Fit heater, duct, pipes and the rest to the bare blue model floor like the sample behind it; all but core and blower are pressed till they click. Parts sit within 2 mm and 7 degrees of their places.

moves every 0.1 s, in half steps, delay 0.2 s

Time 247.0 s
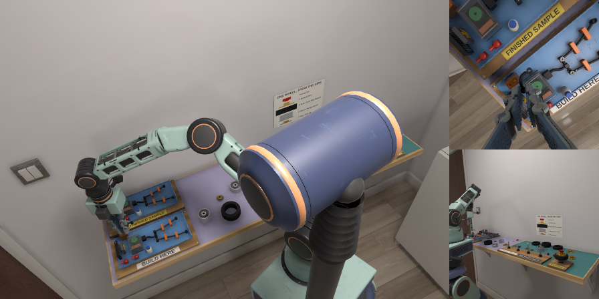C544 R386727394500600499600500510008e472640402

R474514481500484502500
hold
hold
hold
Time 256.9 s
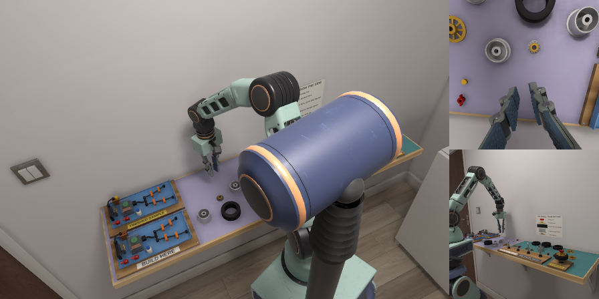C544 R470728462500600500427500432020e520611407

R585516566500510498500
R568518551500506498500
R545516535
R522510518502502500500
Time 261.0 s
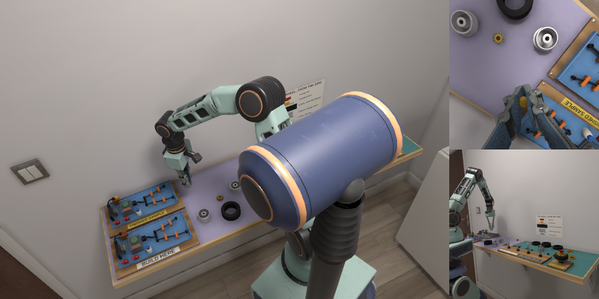C544 R436724435500600500481500402006e507613404

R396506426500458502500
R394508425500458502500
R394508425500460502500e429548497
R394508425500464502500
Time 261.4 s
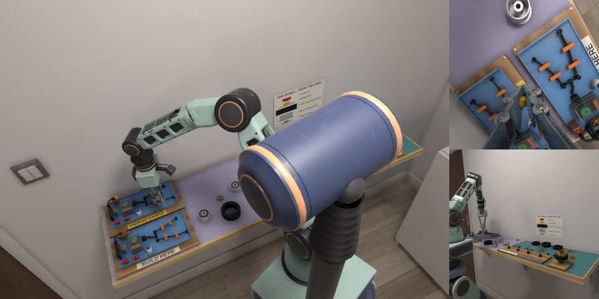C544 R413725419500600500513500401006e492620403

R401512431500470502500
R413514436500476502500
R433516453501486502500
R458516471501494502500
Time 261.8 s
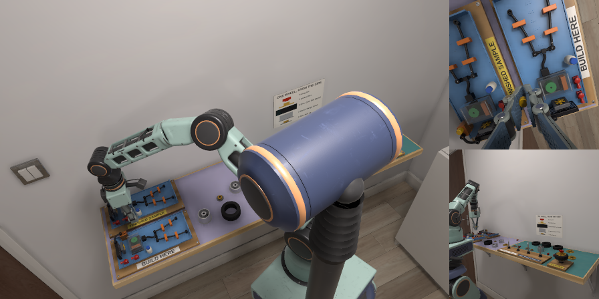C544 R392727403500600499536499407006e476632399

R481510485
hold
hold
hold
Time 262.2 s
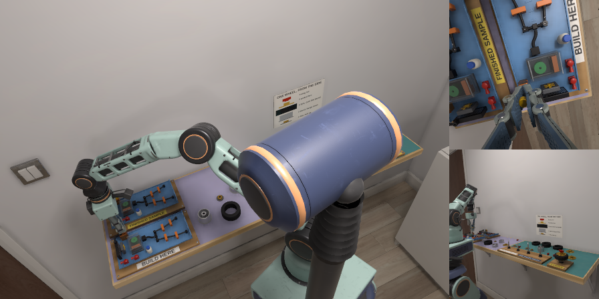C544 R386730399499600500539501408006e471636397

hold
R505476503
R518454512498500501500
R552454533493500513500
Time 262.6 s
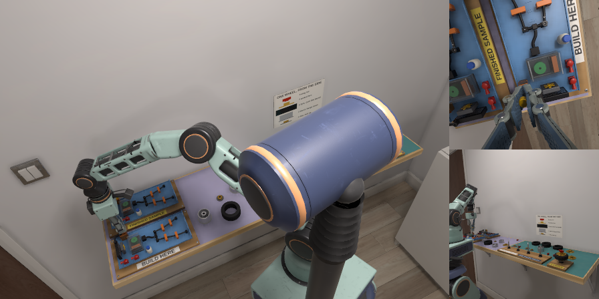C544 R386728399499600500538500408006e472635397

R585472555488500524500e627420553
R605484566486500534500e654418553
R608492563483500537500e652428528
R606498562480500539500e639444511
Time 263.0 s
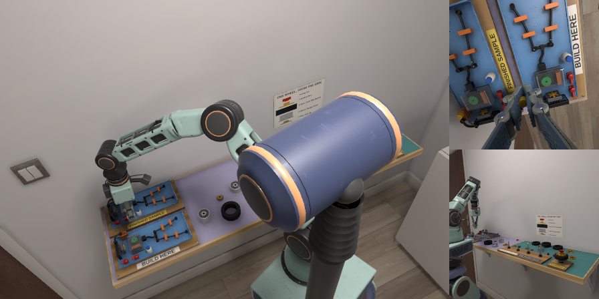C544 R402721410483598494539501408006e495620405

R604502564480500540500e632466517
R605506566480500540500e626490530
R607510569482498541500e628512543
R606514571484498539500e633538554
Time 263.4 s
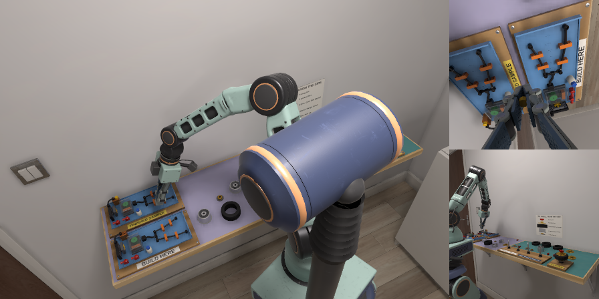C544 R425721424454587481538500408006e525612409

R603520568486500534500e634560561
R573550546491500520500
R536582523
R509588506
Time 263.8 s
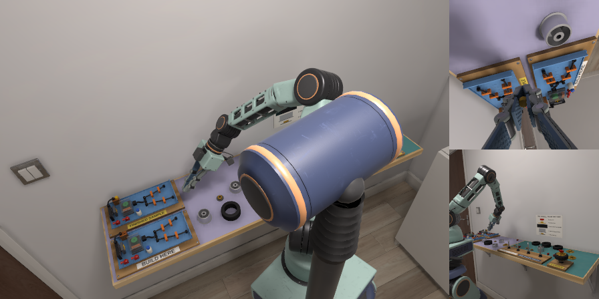C544 R446727437435571473538500408006e551623421

R502566500
R502536500
R500514500
R500502500500500500500
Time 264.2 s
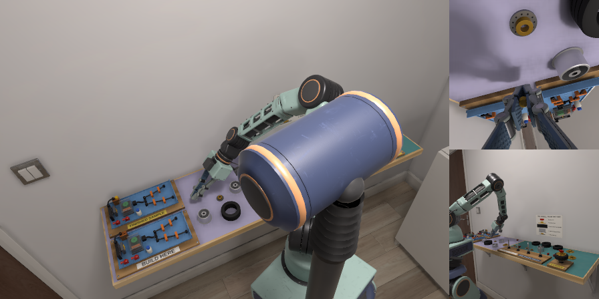C544 R447741438435571473538500408006e551632429

hold
hold
hold
hold
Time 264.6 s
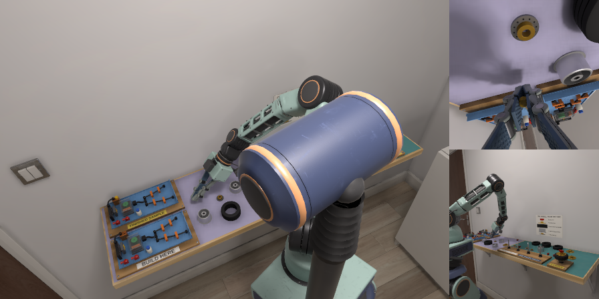C544 R447742438435571473538500408006e551632429

R500502500
R500506500
R500508500
R500506500
R500506500
R500508500
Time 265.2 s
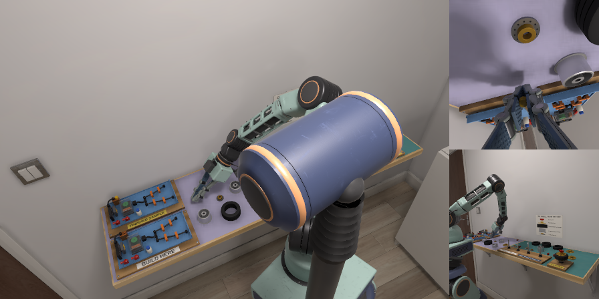C544 R447743438435571473538500408006e551633430

R500508500
R500506500
R500506500
R500508500
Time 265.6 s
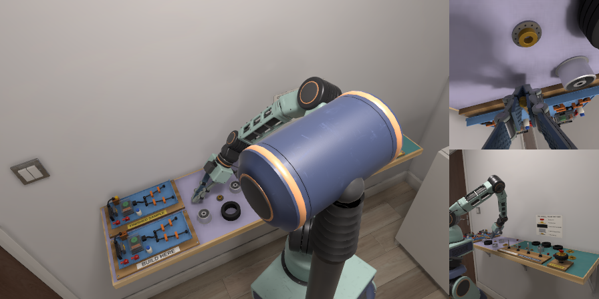C544 R447744438435571473538500408006e551635431

R500508500
R500506500
hold
hold
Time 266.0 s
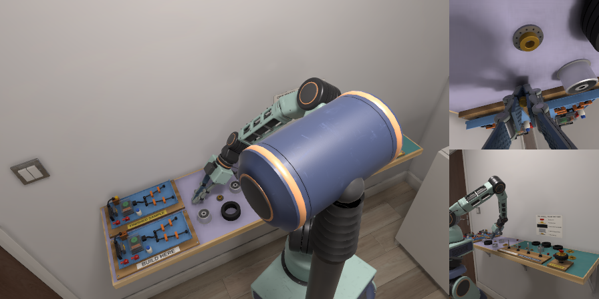C544 R447746438435571473538500408006e551636432

R500500500500500500515
hold
hold
hold
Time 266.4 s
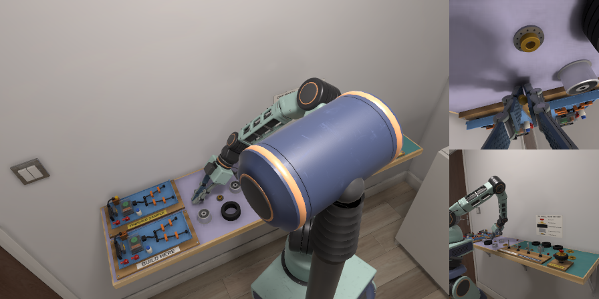C544 R447746438435571473538500408019e551636432

hold
hold
hold
hold
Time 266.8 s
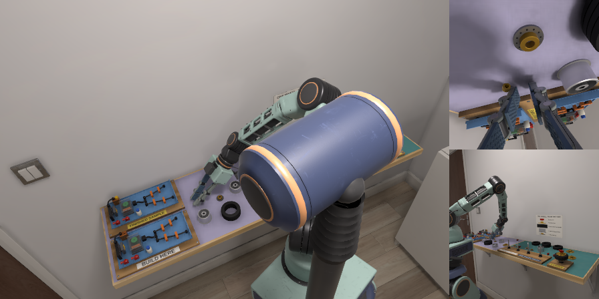C544 R447746438435571473538500408023e551636432

R500502500
R500488500
R500470500
R498454500501500494500
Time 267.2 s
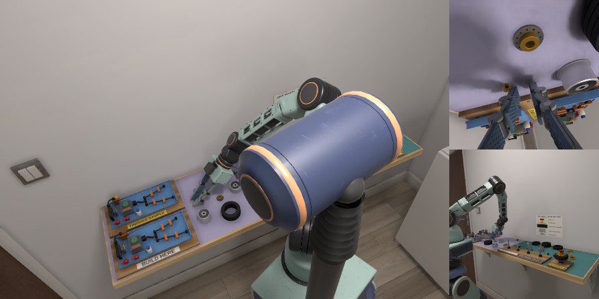C544 R447745438435571473538500408024e551635431

R499448498505500489500
R497460497510500474500
R495474497518500459500
R490480498522500450500
